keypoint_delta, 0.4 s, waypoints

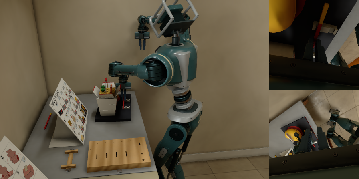R 50 451 1901, 0 100 -1, 98 0 -19, 16. L -95 778 1698, 1 95 -31, 100 -1 1, 6. Base. Camera 836, -1 38 92, 100 2 0

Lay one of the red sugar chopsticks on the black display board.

R500500499500500502499500501 L500510501509499500489499500 B500500500
